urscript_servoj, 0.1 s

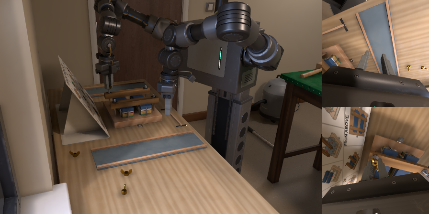R joints 127 47 -129 124 -68 15 65, 439 -337 135, 0 0 -100, -99 -11 0, 15. L joints 118 9 -110 114 -65 20 140, 442 64 150, 0 0 -100, 81 58 0, 34. Torso joints 717. Base. Camera 1236 800 661, -65 -64 -42, -71 71 2
servoj([2.2228, 0.8148, -2.2488, 2.1664, -1.1844, 0.2606, 1.1395]) # right
rq_move(219) # right
servoj([2.0679, 0.1577, -1.9147, 1.9849, -1.1341, 0.3474, 2.4393]) # left
rq_move(175) # left
set_torso([0.717])
set_base([0.000, 0.000, 0.0000])

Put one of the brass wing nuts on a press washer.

servoj([2.2076, 0.8146, -2.2502, 2.1676, -1.1780, 0.2436, 1.1412]) # right
rq_move(255) # right
set_base([0.000, 0.000, 0.0002])
